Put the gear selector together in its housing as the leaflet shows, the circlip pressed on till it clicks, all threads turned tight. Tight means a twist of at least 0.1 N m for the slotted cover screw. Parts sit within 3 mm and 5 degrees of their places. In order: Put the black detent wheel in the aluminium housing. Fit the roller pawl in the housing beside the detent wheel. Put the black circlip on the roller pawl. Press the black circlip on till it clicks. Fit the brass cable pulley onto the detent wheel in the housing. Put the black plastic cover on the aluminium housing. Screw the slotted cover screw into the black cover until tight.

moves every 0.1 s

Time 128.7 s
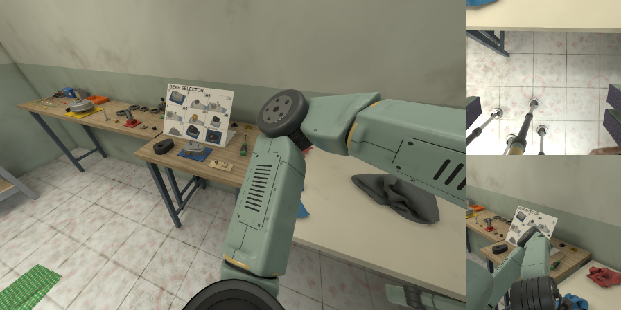C538 R573574257510595528594500467120e527534319

hold
B501501500
B505505500
B511511500
B517518501
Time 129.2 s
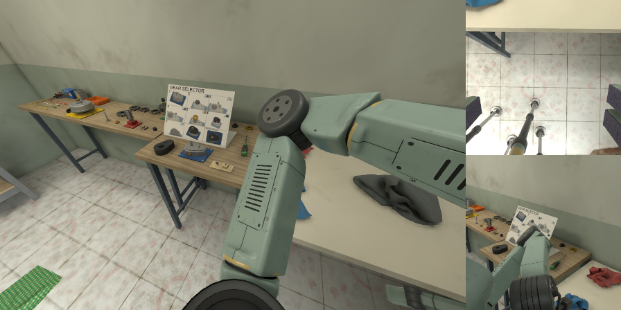C538 R573574257510595528594500467120e526534319

B522523501
B527527501
B531531501
B535535501
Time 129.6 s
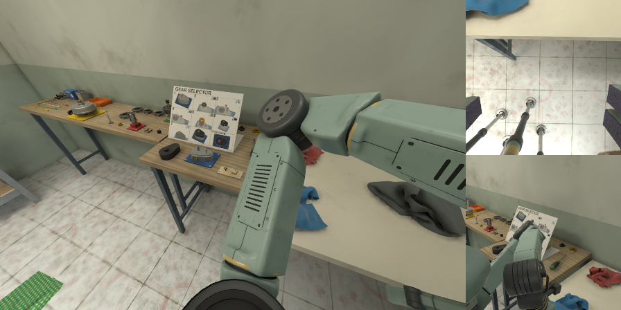C538 R573574257510595528594500467120e526534319

B538538501
B540541501
B541543501
B543544502
